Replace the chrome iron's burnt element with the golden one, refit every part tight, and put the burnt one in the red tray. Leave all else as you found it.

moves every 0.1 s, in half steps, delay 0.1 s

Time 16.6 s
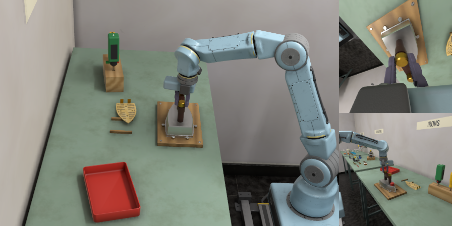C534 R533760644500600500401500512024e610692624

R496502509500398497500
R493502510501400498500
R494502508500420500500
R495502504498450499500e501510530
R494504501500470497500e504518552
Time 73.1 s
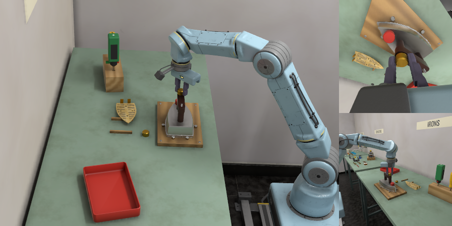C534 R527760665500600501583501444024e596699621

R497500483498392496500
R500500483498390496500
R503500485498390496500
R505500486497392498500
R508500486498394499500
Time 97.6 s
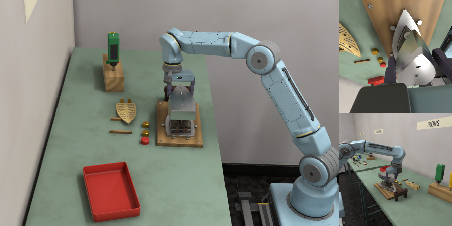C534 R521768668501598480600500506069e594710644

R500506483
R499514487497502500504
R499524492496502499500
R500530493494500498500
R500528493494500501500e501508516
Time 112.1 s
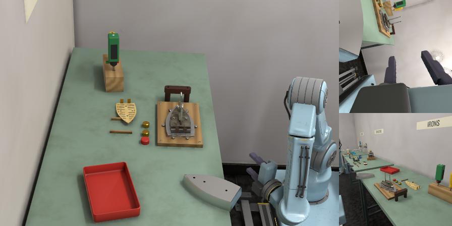C534 R582770582449500586500400500050e613700582

B500436500
B500437499
B500440499
B500444500
B500450500
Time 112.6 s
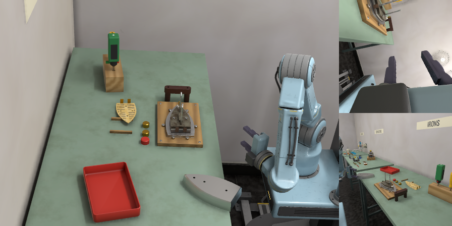C534 R582770613449500586500400500050e612700610

B500458500
B500467500
B500477500
B500489500
hold
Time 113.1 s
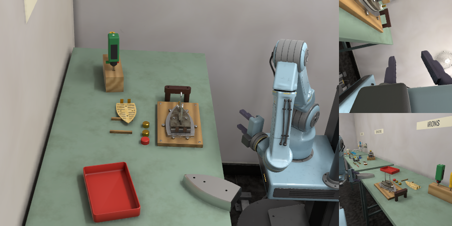C534 R581770635449500586500400500050e612700631

hold
hold
hold
hold
R476496522488502499512
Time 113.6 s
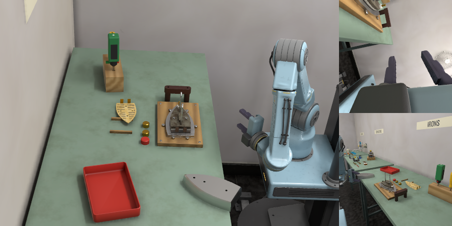C534 R581770635449500586500400500050e612700632

R452490547474504499500
R435486567464506499500
R427484571460506498500
R421484576457506498500
R421482576457504501500
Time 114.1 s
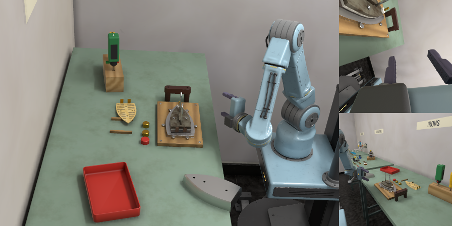C534 R565767650453526585499404528062e611692651

R419482575457500501500
R418482576457500501500
R417482574458498504500
R415482574457496506500
R416480575457496506500
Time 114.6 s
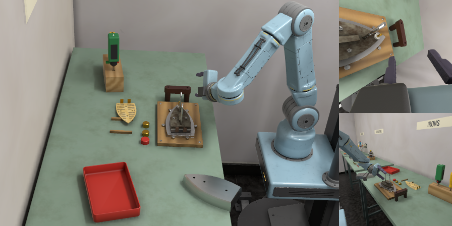C534 R540762673452559566501426567062e622685673

R416478573459494505500
R416478573461492506500
R413478573460492508500
R413478573460490508500
R414478571461490509500
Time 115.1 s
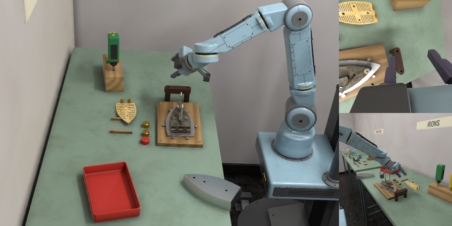C534 R519756690446574539500453588062e622685679

R417478571465488512500
R417478568466486513500e454524581
R414478571466486513500e451534603
R413478573465484512500
R412478567468484514500
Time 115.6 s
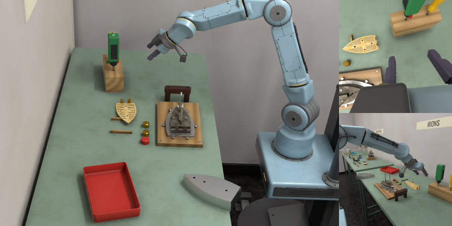C534 R497750710436576507492484598062e610690698

R415480557473486513500
R428490532483490507500
R447502509492494504500
R470504493
R491502496500500500500
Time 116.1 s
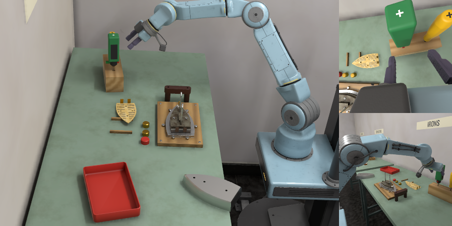C534 R478746719430571488484500599062e595705718

hold
hold
hold
hold
R476502492
R452504488
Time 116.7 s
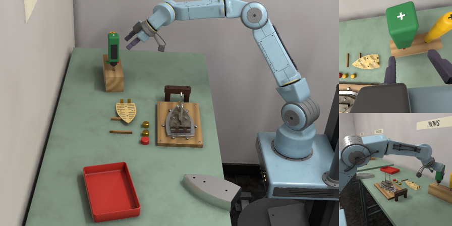C534 R477746719430571489484500599062e595705718

R442508485
R447504491
R455504497
R469504502
R484502501
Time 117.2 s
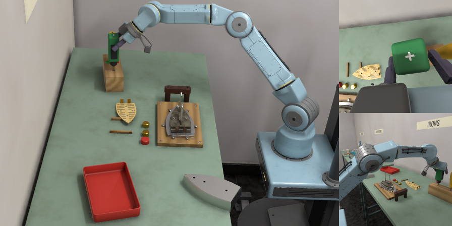C534 R464748717431571488484500599062e581714715

hold
hold
R500500500500500500460
R500500500500500500460
R500500500500500500460
R500500500500500500460
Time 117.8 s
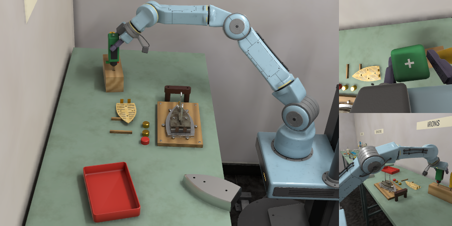C534 R462748717430571489484500599055e579716715

R500500500500500500460
R500500500500500500490
R500500500500500500490
R500500500500500500490
hold
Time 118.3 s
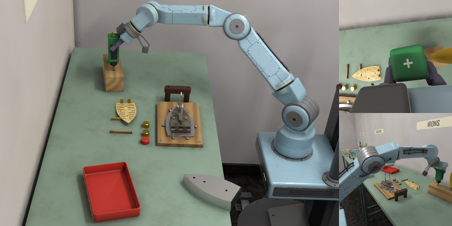C534 R462748717430571489484500599041e579716715

hold
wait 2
R500468500
R500434500
R500410500
R504406498
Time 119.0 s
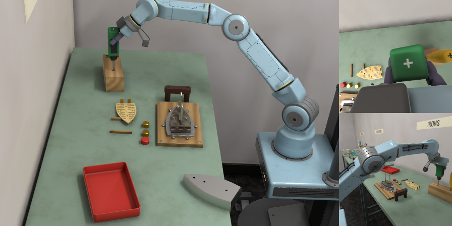C534 R462736717431571488484500599041e577716712

R522420476499492502500
R544438453500484503500
R559468439502478501500
R563492432500476500500
R570502427500474500500
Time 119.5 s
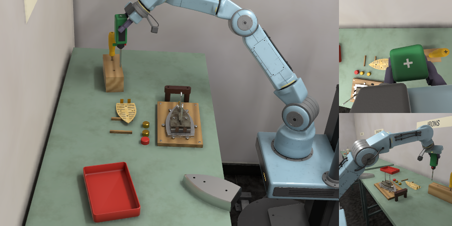C534 R474724704432570478469500595041e588706710

R578504418500472500500e575452505
R583504415500470500500
R585504413500470500500
R583502412500470500500
R582504414500468500500
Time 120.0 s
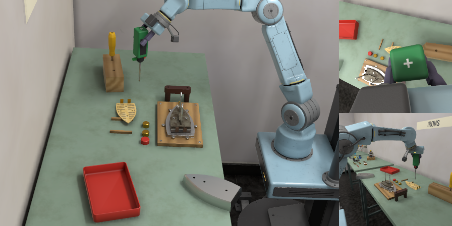C534 R496725681441570460445500583041e608694709

R583504415500468500500
R585504413498470499500
R585502413500470500500
R582502416500468500500e544484487
R575512423500472500500e535490493
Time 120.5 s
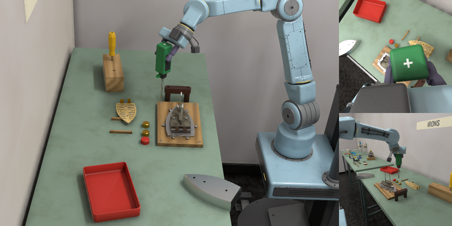C534 R517726660453570447425500566041e620689705

R556532442500478500500
R536538464500486500500
R515534486
R504522498
hold
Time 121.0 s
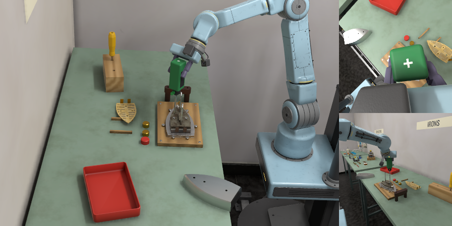C534 R528735648461570441416500555041e625688705

hold
hold
hold
R500500500499500502500
hold
R500502500
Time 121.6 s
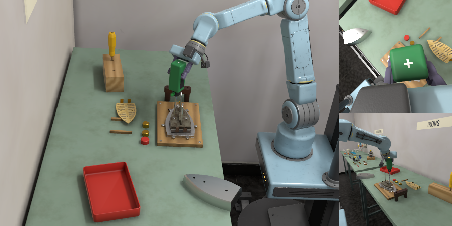C534 R528736648461570440416500555041e624688705

R500504500
R500508503
R502508501
R500508500498500499500
R500510497
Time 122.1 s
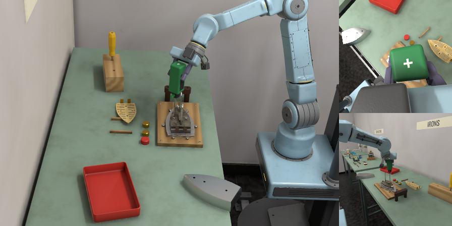C534 R528738648461570440416501555041e624688706

R500510497500500497500
R498514496
hold
hold
hold
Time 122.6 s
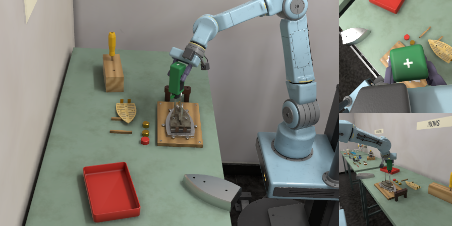C534 R528738648461570440416500555041e623688706

hold
hold
hold
R498514499
hold
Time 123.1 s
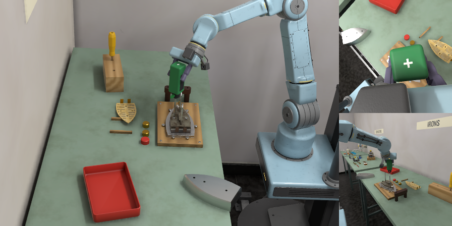C534 R528737648461570440416500555041e623688706

hold
hold
R498514499
hold
hold
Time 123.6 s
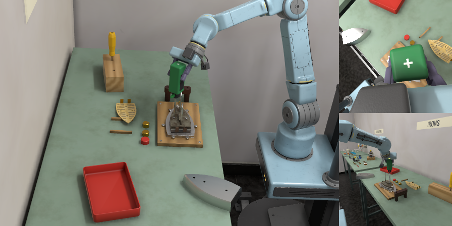C534 R528737648461570440416500555041e623688706

hold
hold
hold
hold
hold
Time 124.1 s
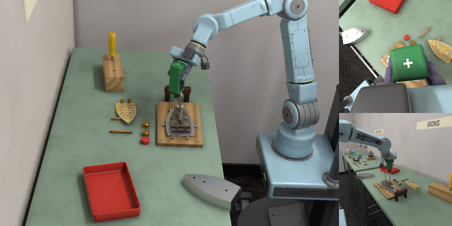C534 R528737648461570440416500555041e623688706

hold
hold
hold
R500514497498500496500
hold
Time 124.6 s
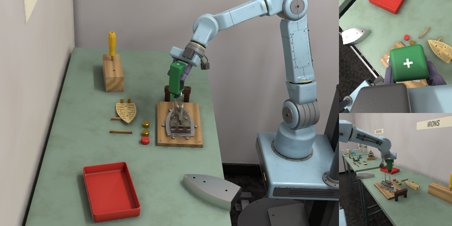C534 R528737648461570440416500555041e623688706

hold
hold
hold
hold
hold
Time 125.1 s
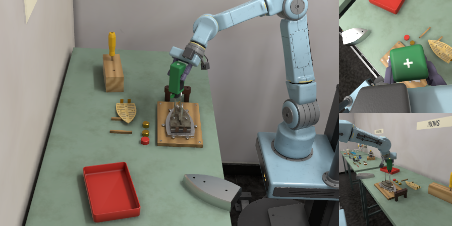C534 R528737648461570440417500555041e623688706

hold
hold
hold
hold
hold
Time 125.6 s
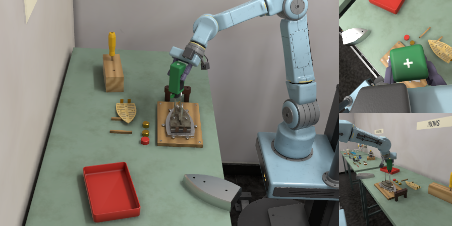C534 R528737648461570440417500555041e623688706

hold
hold
hold
hold
hold
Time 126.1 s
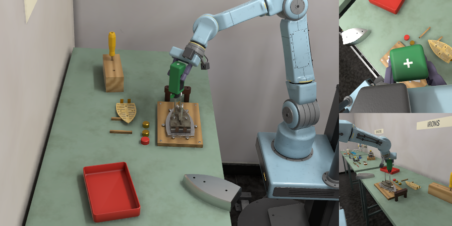C534 R528737648461570440417500555041e623688706

hold
hold
hold
hold
hold
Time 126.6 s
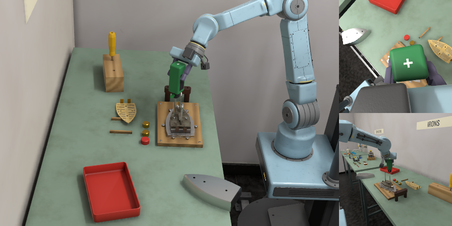C534 R528737648461570440417500555041e623688706

hold
hold
hold
hold
R500500500498500499500
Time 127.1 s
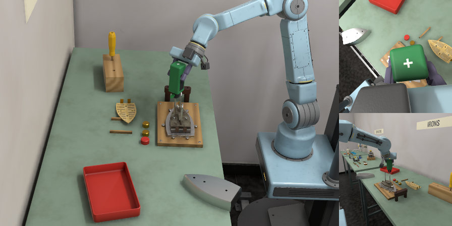C534 R528737648461570440417500555041e623688706

R503486502499500502500
R519476504
R538476502
R548488502e544492507
R549498503e541500522
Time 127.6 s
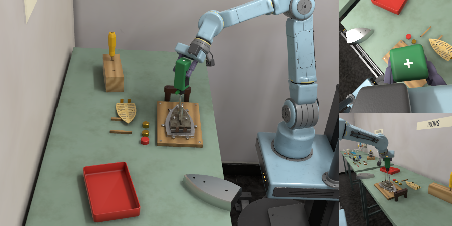C534 R535733648460570440417500555041e632686705

R534504505
R513510499
hold
hold
hold
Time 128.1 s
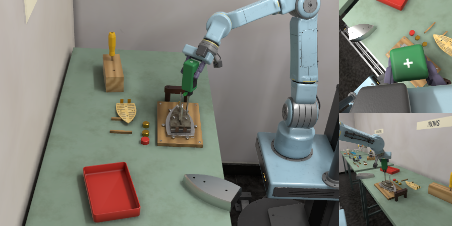C534 R539735649461570440417500555041e635687708

R500504500
R500510500502500501500
R500510500
R500506500
R500506500
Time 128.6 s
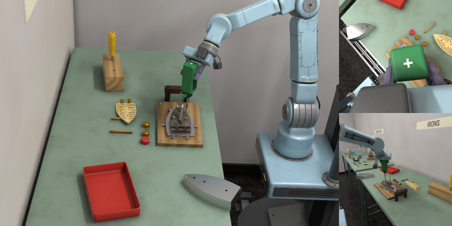C534 R539736649460570440416500555041e635687708

R500510500
R500510500501500498500
R498510499500500497500
R500514497
R500516497500500497500
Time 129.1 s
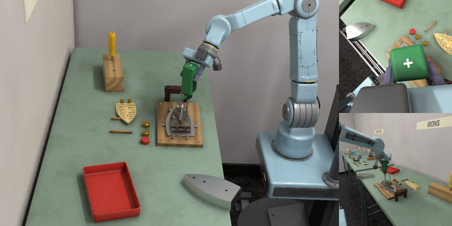C534 R539738649461570440417500555041e634687708

hold
hold
hold
hold
hold
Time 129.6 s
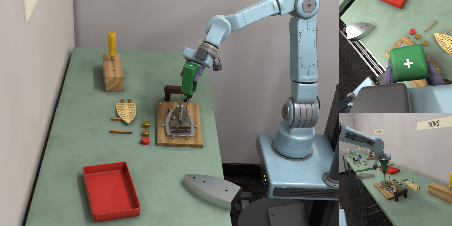C534 R539738649461570441417500555041e634687707

hold
hold
hold
hold
hold
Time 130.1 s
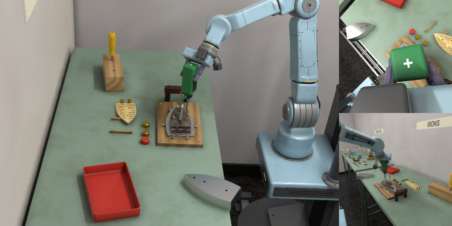C534 R539737649461570441417500555041e634687707

R500518497
hold
hold
hold
R498518496
